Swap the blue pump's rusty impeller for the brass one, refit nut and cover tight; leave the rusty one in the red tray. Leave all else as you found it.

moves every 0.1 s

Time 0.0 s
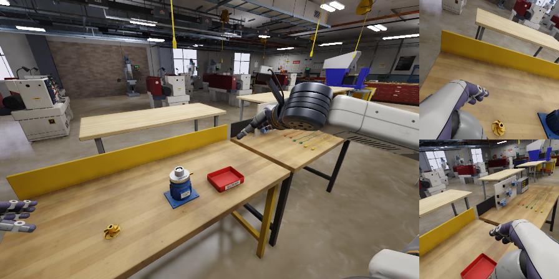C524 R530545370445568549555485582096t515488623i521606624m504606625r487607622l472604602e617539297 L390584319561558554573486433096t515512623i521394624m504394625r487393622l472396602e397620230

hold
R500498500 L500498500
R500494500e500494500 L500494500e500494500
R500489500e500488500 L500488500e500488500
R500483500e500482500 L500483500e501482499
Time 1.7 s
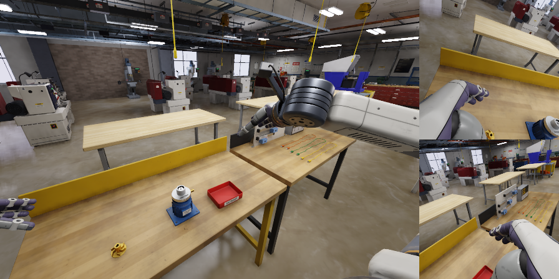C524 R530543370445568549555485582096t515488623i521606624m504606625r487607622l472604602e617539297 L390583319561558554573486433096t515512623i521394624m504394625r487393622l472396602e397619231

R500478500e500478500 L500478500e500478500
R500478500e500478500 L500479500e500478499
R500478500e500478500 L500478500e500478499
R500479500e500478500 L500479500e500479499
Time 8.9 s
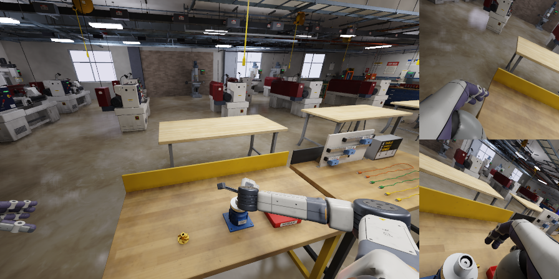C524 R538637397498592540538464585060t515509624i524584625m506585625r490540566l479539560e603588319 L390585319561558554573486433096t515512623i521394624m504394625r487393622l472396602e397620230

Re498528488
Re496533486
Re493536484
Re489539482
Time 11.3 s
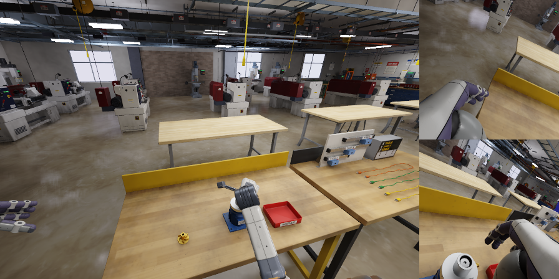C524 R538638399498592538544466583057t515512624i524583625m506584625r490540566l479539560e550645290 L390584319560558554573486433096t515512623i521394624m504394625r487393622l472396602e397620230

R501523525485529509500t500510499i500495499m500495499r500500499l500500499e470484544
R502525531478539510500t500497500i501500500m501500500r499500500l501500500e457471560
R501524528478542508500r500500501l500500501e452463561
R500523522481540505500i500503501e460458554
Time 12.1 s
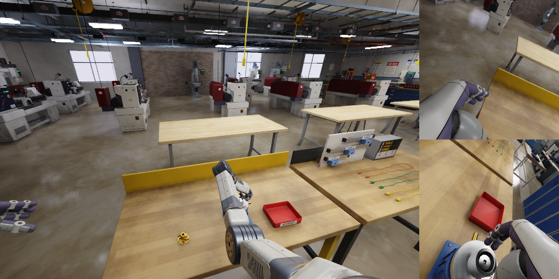C524 R539658412500600500599500513054t515513624i524582626m507581625r490540566l478539560e525618326 L390585319560558554573486433096t515512623i521394624m504394625r487393622l472396602e397620230

R500522500500518499500
R500512499500509499500
R500505499500503500500
R500505499
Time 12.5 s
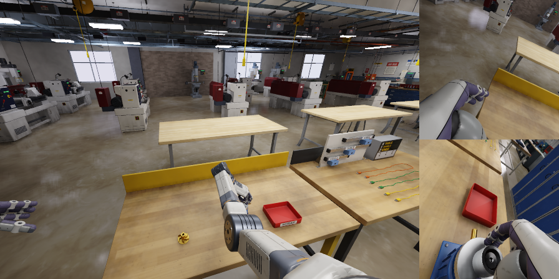C524 R539662412501600501600499495054t515512624i524581626m507581625r490540566l478539560e524612331 L390585319561558554573486433096t515512623i521394624m504394625r487393622l472396602e397620231

hold
hold
R500501499t500505500i500495499m500495500
R500498499
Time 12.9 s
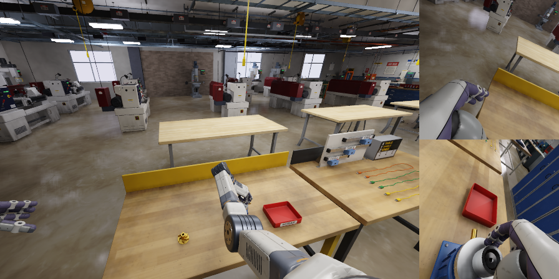C524 R539662412501600500600500495053t515513624i524581626m507581625r490540566l478539560e524612330 L390585319561558554573486433096t515512623i521394624m504394625r487393622l472396602e397620230

R500497500t500505500i500495500
Rt500504500i500496500m500496500
R499499500500498500500t500504500i500496500m500496500
R499500499500495500500i500496500m500496500
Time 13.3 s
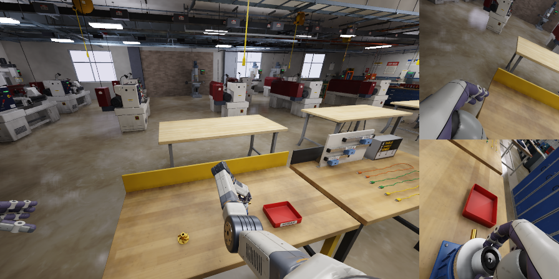C524 R539661412500600500600500496041t515518624i524574625m507575625r490540566l478539560e524613330 L390585319561558554573486433096t515512623i521394624m504394625r487393622l472396602e397620230

R500501500500488500500t500499500i500496500m500496500
R500500500500480500500t500506500i500498500m500497500
R500500500500469500500t501521495i499492498m499491497r500500498l501500498
R500500500500460501500t503535489i498486496m499486494r500500497
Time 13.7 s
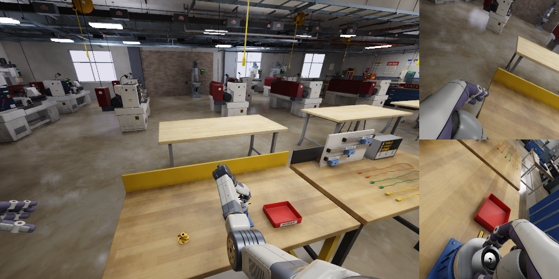C524 R538662412500600500596500529036t518521624i524572625m506572625r490540565l479539559e526621323 L390585319561558554573486433096t515512623i521394624m504394625r487393622l472396602e397620230

R500500500500452500500t502537487i498483496m499483494l501501497
R501500500500446500500t498536487i498481495m500482494r500500497
R501500500500443500500t493535487r500500497l501500498
R501500500501442500500t490534487i498481495r500500497l500500498
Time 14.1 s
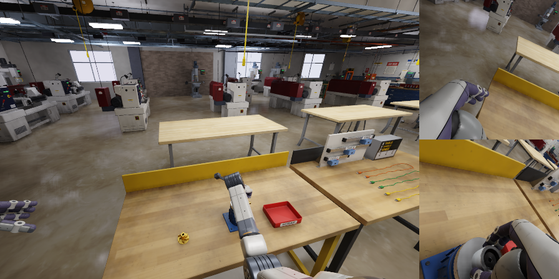C524 R538662412500600499560501580033t525523624i523571625m504571624r490540562l479540556e537633312 L390585319561558554573486433096t515512623i521394624m504394625r487393622l472396602e397620230

R501500500501442500500t489534487r500500497l500500498
R502500500500442500500
R503500500500443501500i498483495r500501497l500501498
R504500501500443501500
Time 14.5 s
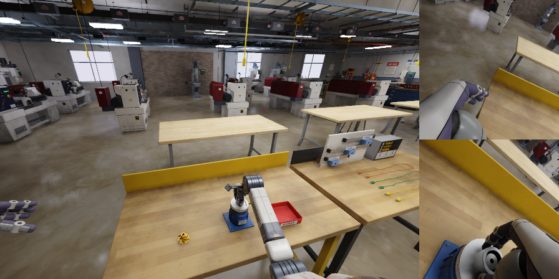C524 R538661411501600500476500597034t516522624i524569625m505572625r490540558l479540553e555634310 L390585319561558554573486433096t515512623i521394624m504394625r487393622l472396602e398620230

R504500501500443501500e533478520
R504500502500443501500t498536486i497485496m501481493r499501498l500501498e522472528
R504500503500443501500e512465536
R503500504500445501500e503458541
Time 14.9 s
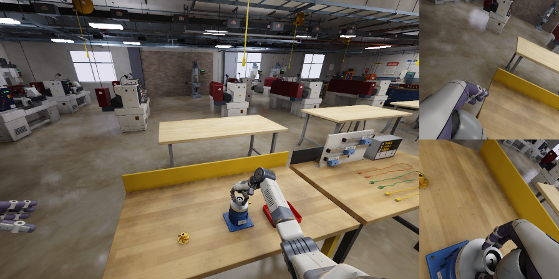C524 R538661411501600500414500552034t516522624i525569625m506572625r490541556l478542551e565624320 L390584319561558554573486433096t515512623i521394624m504394625r487393622l472396602e397620231

R503500504500457501500r500502499e496462536
R502500504500472500500
R502500504500485500500
hold
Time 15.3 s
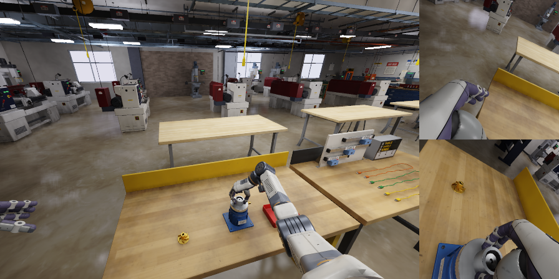C524 R538661411500600501402500519034t516522624i525569625m506572625r490543556l478542551e563614330 L390584319560558554573486433096t515512623i521394624m504394625r487393622l472396602e397620231

hold
hold
R500501502500500500500
hold
hold
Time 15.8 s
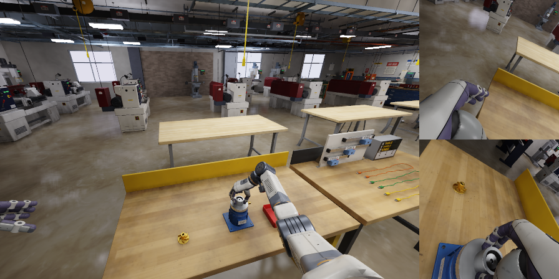C524 R538661411500600501402500517034t515522624i525569625m506572625r490543556l478542551e563614330 L390584319561558554573486433096t515512623i521394624m504394625r487393622l472396602e397620231

hold
R500501504499503500500t498523494i498491498m500488497
R501500505499506500500t500504500i500498500m500498500
R501500505499513500500t500498500i500502500m500502500
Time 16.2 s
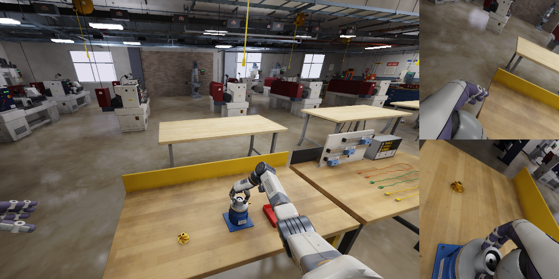C524 R538661411500600501402500522036t516520625i525570625m506573626r490543556l478542551e564614330 L390584319561558554573486433096t515512623i521394624m504394625r487393622l472396602e397620231

R501500504499521500500t500497500i500504500m500504500
R501501503499532500500t499494499i499506499m500507499r500499501l500499501
R501501501500541500500i499506500m500505500r500499502
R500500499500548500500t499497500i499504500m500501500r500498506l501498505
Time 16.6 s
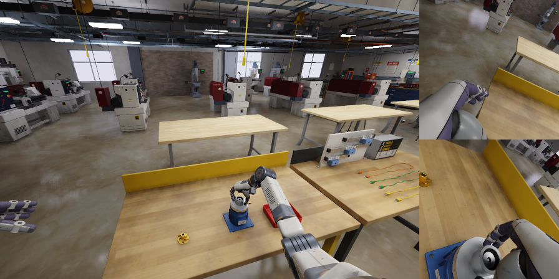C525 R539662411500600500423500563049t515514624i524577625m506579625r490542557l478541552e566622320 L390585319561559554573486433096t515512623i521394624m504394625r487393622l472396602e397620230

R500499499500553500500t500501500r500499504l501499504e488530469
R499500499500555500500l501498504
R499501500500557500500r500498503l500500504
R500501501500556499500r500498503l500500504
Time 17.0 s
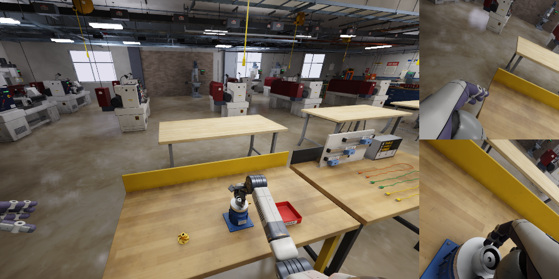C524 R539661411500600500477500597047t515516624i524578625m506578625r490541561l479539557e559633310 L390585319561558554573486433096t515512623i521394624m504394625r487393622l472396602e397620230

R500500501500557499500r500499503
R499500500500557499500r500500502
R499500500500557500500
R499500500499556499500r500501501
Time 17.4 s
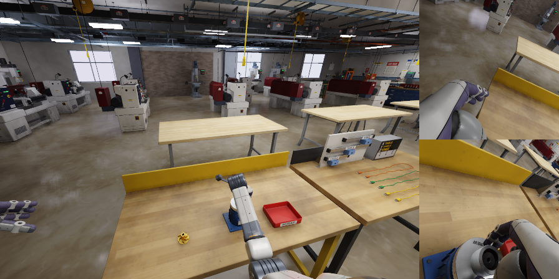C524 R539661412499600501560500580047t515516624i524578625m506578625r490539565l478539560e541634311 L390585319560558554573486433096t515512623i521394624m504394625r487393622l472396602e397620230

R499500501499556499500r500501501
R499500501499556499500
R499500500499555499500r500500501
R498499499499543499500
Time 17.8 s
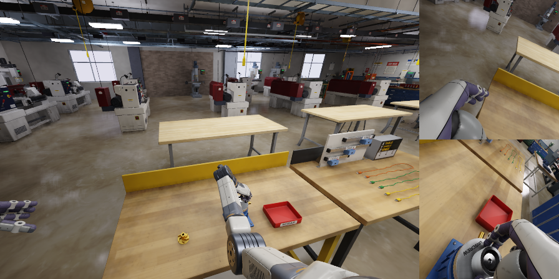C524 R539662412500600501599500517047t515516624i524578625m506578625r490540566l478539560e526622322 L390585319560559554573486433096t515512623i521394624m504394625r487393622l472396602e397620230

R499499499499528500500
R500500499499514500500
hold
hold
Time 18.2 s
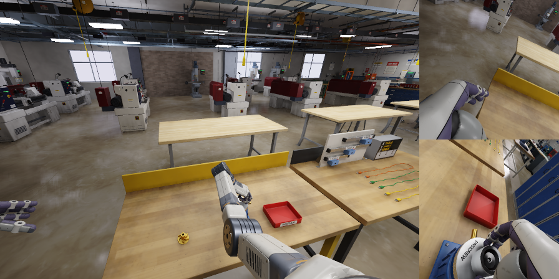C524 R539661411500600500600500499047t515516624i524578625m506578625r490540566l478539560e524614328 L390585319560558554573486433096t515512623i521394624m504394625r487393622l472396602e397620230

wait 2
Rt500504500i500495500m500495500
hold
R500500500500498500500t500504500i500495500m500495500
R500500500500495500500t500504500i500495500m500495500
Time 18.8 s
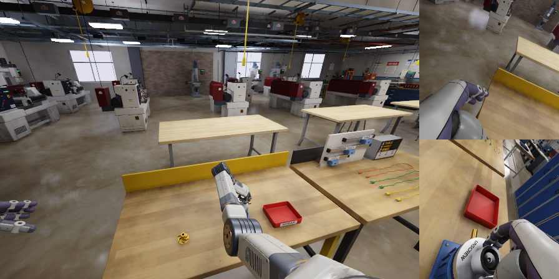C524 R539661411500600500600500500040t515518624i524573625m506573625r490540566l478539560e524614328 L390585319561558554573486433096t515512623i521394624m504394625r487393622l472396602e397620230

R500500500500489500500t500499500i500498500m501500500
R500500500500481500500t500507499i499497499m500497499r500500499l500500499
R500500501500469500500t500516497i499494498m500494497r500500497l501500497
R499500500500460500500t501522495i499491498m499490497
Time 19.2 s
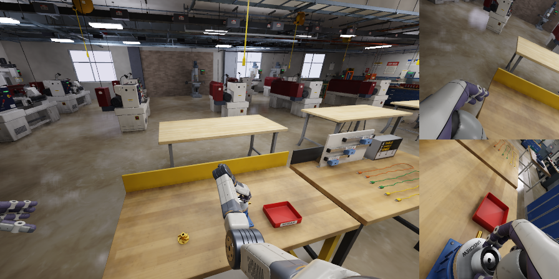C524 R539661412500600500597500525037t516519624i524571625m506572625r490540565l479539559e526622323 L390585319561558554573486433096t515512623i521394624m504394625r487393622l472396602e397620230

R500500499500451500500t500519496i499493499m500492498r500500497
R501500499500447500500t500520496i499492499m500491498r500500497l501500498e535530471
R501500500500444500500t499519496i499491498m500490497l500500498
R501500500500443500500r500500497l500500498
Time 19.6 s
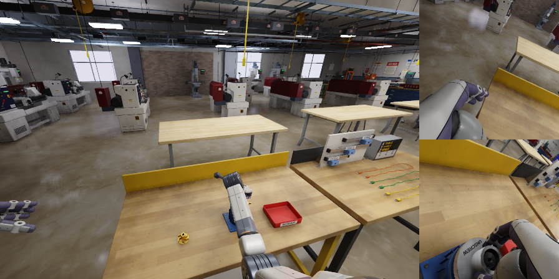C524 R538661412501600500557500582036t517521624i524572625m506572625r490540561l479539555e538633312 L390585319561558554573486433096t515512623i521394624m504394625r487393622l472396602e398620230

R501500500500444501500r500500497l500500498
R501500500500444501500
R501500500500444501500r500501498l500501498
R502500500500443501500
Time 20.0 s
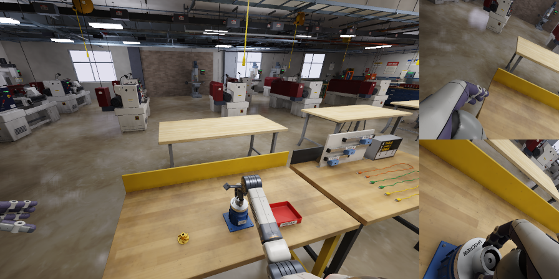C524 R538661411501600500484500599036t516521624i524571625m506572625r491540559l479540553e556634310 L390585319561558554573486433096t515512623i521394624m504394625r487393622l472396602e397620230

R502500501500444501500
R502500501499444501500t499519495r499501499l500501499
R501500501499443501500
R501500501499446501500
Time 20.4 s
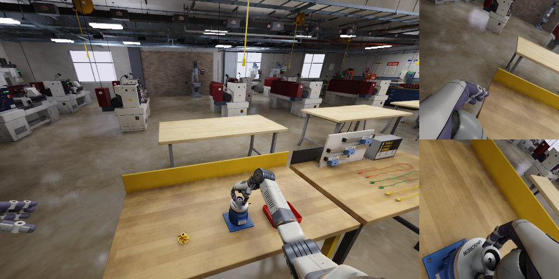C524 R538661412501600500420501559036t516521624i524571625m506572625r490541557l478541552e566623320 L390585319561558554573486433096t515512623i521394624m504394625r487393622l472396602e397620230

R501500501500457501500r500501499l500501499
R501500501500472501500
R501500501500485501500
Rt498520495r500501499
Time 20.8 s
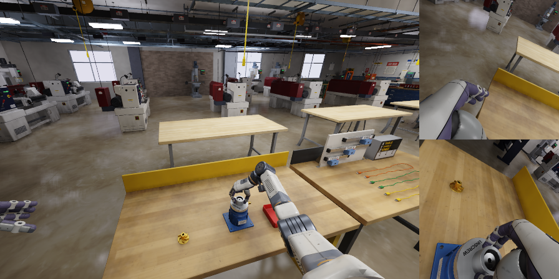C524 R538661411500600501402500520036t516521624i524571625m506572625r490542556l478542551e564613330 L390585319560558554573486433096t515512623i521394624m504394625r487393622l472396602e397620230

R501500501499499500500
hold
hold
R501500502499503500500t499510498i499496499m500495499
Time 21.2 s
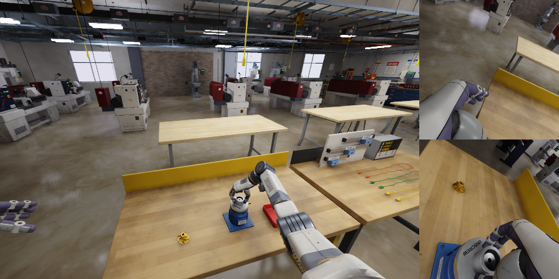C524 R538661411500600501402500517036t516521624i524571625m506572625r490543556l478542551e564612330 L390585319561558554573486433096t515512623i521394624m504394625r487393622l472396602e397620230

R501500502499506500500t501500500i500500501m500499500
R501500501500513500500t500498500i500502500m500502500
R501500501500520500500t500496500i500504500m500504500e504520483
R501501500499531500500
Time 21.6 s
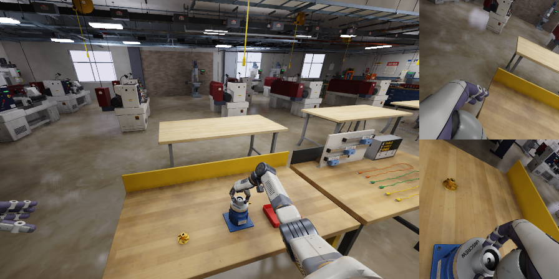C524 R539661412500600501404500529040t516518624i524573625m506574625r490543556l478542551e566616326 L390585319561558554573486433096t515512623i521394624m504394625r487393622l472396602e398620230

R500500500499541500500t500498500
R500500499500549500500i500501500m500501500r500499502l500499501
R500500499500554500500t499500500i500501500m500501500r500498506l501498505e489531469
R499500500500556500500i500501500r500499505l500499503
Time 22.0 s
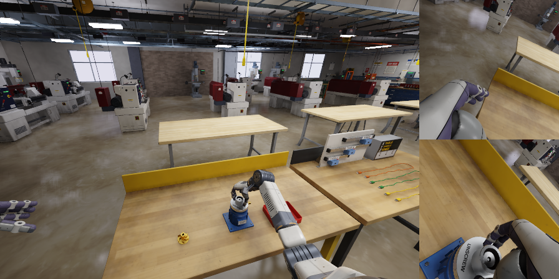C524 R539661411500600500442501582045t516516624i524576625m506577625r490541558l478541552e565628314 L390585319561558554573486433096t515512623i521394624m504394625r487393622l472396602e397620230

R499500501500557500500r500499503l501498503
R499500501500557500500r500500502l501498503
R500500501500558500500i500501500r500500502
R499500501500557499500r500500502
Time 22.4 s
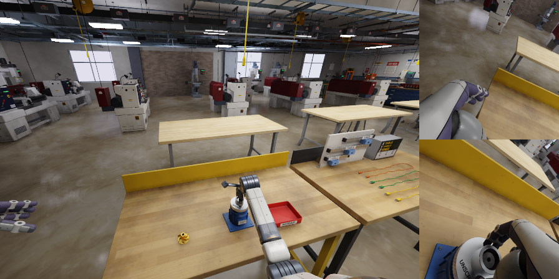C524 R539661412499600500518500598046t515516624i524577625m506577625r490541562l479539557e551635309 L390585319560559554573486433096t515512623i521394624m504394625r487393622l472396602e397620230

R499500500500556499500r500500502l500500502
R499500500499556499500r500500502
R499500500499557499500r500500502
R499500501499558499500r500500502l500501501
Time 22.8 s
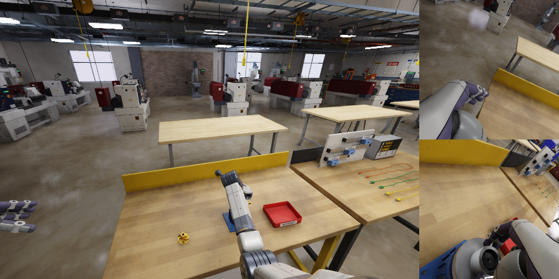C524 R539661412499600501581500558046t515516624i524577625m506577625r490541565l479538559e533630316 L390585319560558554573486433096t515512623i521394624m504394625r487393622l472396602e397620230

R498500500499555499500
R498499500499543499500
R499499500499529500500
R501499500499515500500
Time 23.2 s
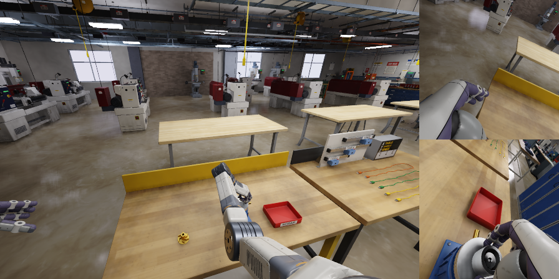C524 R539661411500600500600500502046t515516624i524577625m506577625r490541566l479539559e524615328 L390585319560558554573486433096t515512623i521394624m504394625r487393622l472396602e398620230

R501499500
hold
hold
hold
Rt500505500i500496500m500495500
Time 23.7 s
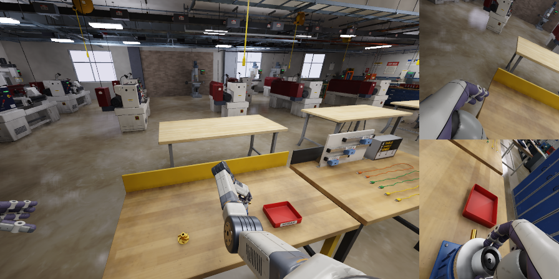C524 R539661412500600500600500497046t515516624i524577625m506577625r490541566l479539559e524613330 L390585319561558554573486433096t515512623i521394624m504394625r487393622l472396602e397620230

R500500500500499500500
R500500500500498500500i500495500m500495500
R500500499500495500500t500499500i500496500m500495500
R500500500500489500500i500496500m501500500
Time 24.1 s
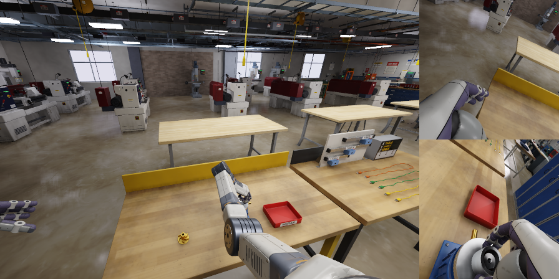C524 R539661412500600500600500501040t515517624i524572625m506572626r490541566l479539559e524614329 L390585319561558554573486433096t515512623i521394624m504394625r487393622l472396602e397620230

R500500500500481500500t500504499i499499500m500498499
R499500500500469500500t501514498i499496499m500495498r500500498l500500498
R499500500500460500500t501521496i499493498m499491497r500500497
R500500500500452500500t500515498i499494499m500493498l501500497
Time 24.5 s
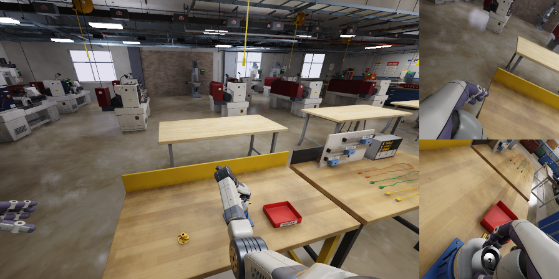C524 R539661412500600500590500545036t517521624i524571625m506572625r490541564l478539558e528625320 L390585319561558554573486433096t515512623i521394624m504394625r487393622l472396602e398620230

R501500500500447500500t499516497i499493499m500491498r500500497e535531470
R501500500500444500500t499517496i499492499m500490497r500500497l501501498
R501500500500443500500t499520495i499491498m500489496l501500498
R501500500500443501500r500500497l500500498
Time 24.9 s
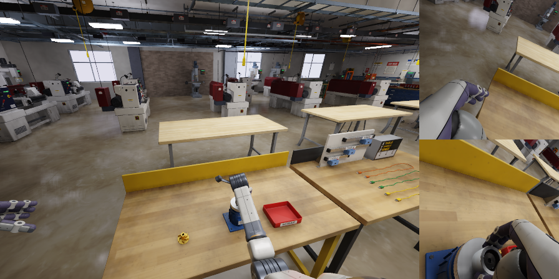C524 R538661412501600499543500590036t517521624i523571625m506572625r490540561l479540555e542634311 L390584319561558554573486433096t515512623i521394624m504394625r487393622l472396602e397620230

R501500500500443501500l500500498
R502500500500443501500t498520495m500490497r500500497l500500498
R502500500500443501500
R502500500500443501500r499501498l500501498
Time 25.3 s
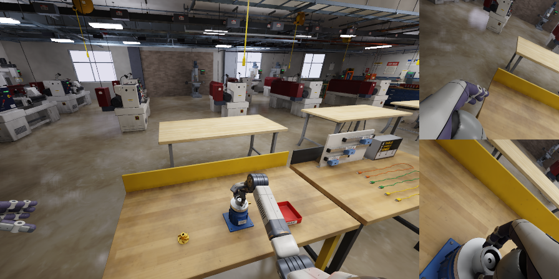C524 R538661411501600500457501590036t516521624i523571625m506572625r491540558l479540553e560632311 L390584319561558554573486433096t515512623i521394624m504394625r487393622l472396602e397620230

R502500501500444501500
R502500501500444501500
R502500501500446501500t498520495r500501499l500501499
R502500501500457501500
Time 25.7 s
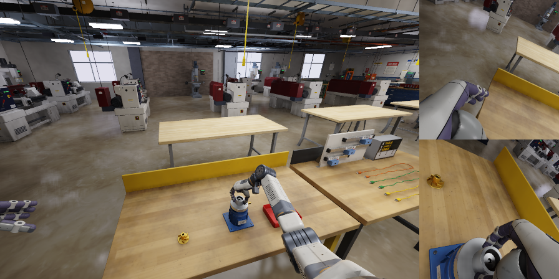C524 R538661411501600501407500538036t516521624i524571625m506572625r490541557l478541551e567620323 L390584319560558554573486433096t515512623i521394624m504394625r487393622l472396602e397620230

R502500502499471501500
R501500502499486500500t497519495r500502499
R501500501499495500500
hold
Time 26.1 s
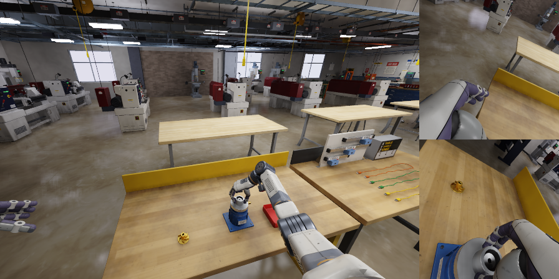C524 R538661411500600501402500519036t516521624i524571625m506572625r490543556l478542551e564613330 L390584319561558554573486433096t515512623i521394624m504394625r487393622l472396602e397620230

hold
hold
R501500502500503500500t498510498i500496499m500495498
R501500502500506500500t500501500i500500501m500499500
R501500502499512500500t500498500i500502500m500502500
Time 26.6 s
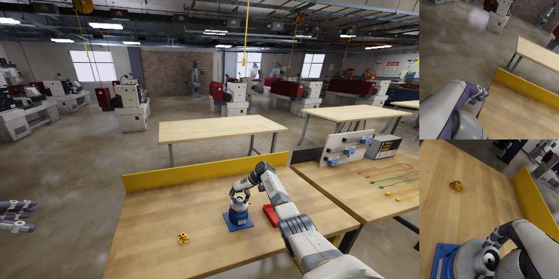C524 R538661411500600501402500522037t516520624i524571625m506573625r490543556l478542551e565613329 L390584319561558554573486433096t515512623i521394624m504394625r487393622l472396602e397620230

R501500502499520500500t500496500i499504500m500504500
R501501501499532500500e504526476
R501501499500541500500i500502500
R501500499500549500500i500502500m500501500r500499502l500499501
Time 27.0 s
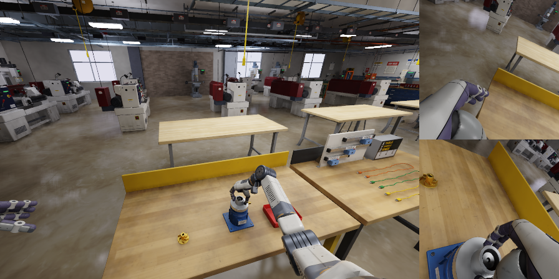C525 R539661411500600500418500558045t516516624i523575625m506576625r490543556l478542551e567622320 L390585319561559554573486433096t515512623i521394624m504394625r487393622l472396602e397620230

R500499499500553500500r500498506l501498505e490530470
R499500500500556500500i500501500r500499504
R499501501500557500500r500499502l500499503
R499500501500557500500t499500500r500498504l500500502
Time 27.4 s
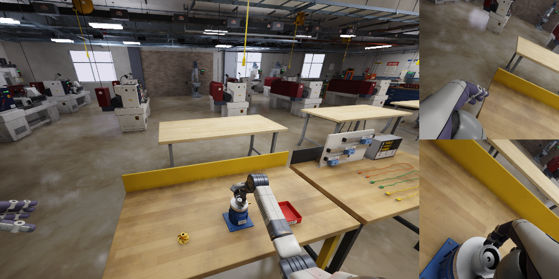C524 R539661412500600500479500598046t516516624i523577625m506577625r490542560l479540555e560633310 L390584319560558554573486433096t515512623i521394624m504394625r487393622l472396602e397620230

R499500501500557500500
R499500500500556499500
R499500500499557499500r500500502l500500502
R499500500499556499500r500500502
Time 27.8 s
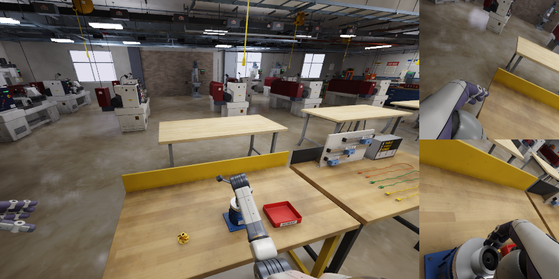C524 R539661412499600500545500589046t515516624i524577625m506577625r490540564l478540557e542634311 L390584319560559554573486433096t515512623i521394624m504394625r487393622l472396602e397620230

R499500501499557499500
R499500501499557499500l501500501
R498499500499554499500r500501501
R498499499499542499500l501500501
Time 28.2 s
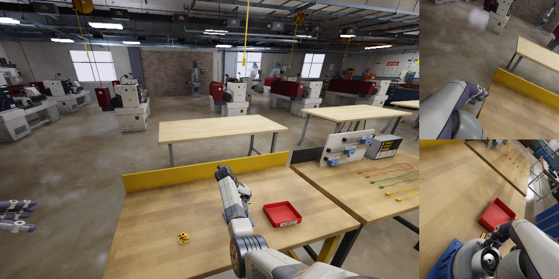C524 R539661412499600501597501523046t515516624i524577625m506577625r490540566l479539559e527622323 L390584319560558554573486433096t515512623i521394624m504394625r487393622l472396602e397620230

R499499500499528499500
R501499500499515500500
hold
hold
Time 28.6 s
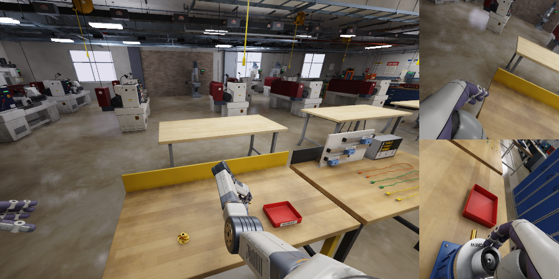C524 R539661412500600500600500496046t515516624i524577625m506577625r490540567l479540559e524613329 L390584319560558554573486433096t515512623i521394624m504394625r487393622l472396602e397620230

hold
R499500500t500505500i500495500m500495500
R499500500500499500500
R500500500500498500500t500505500i500495500m500495500
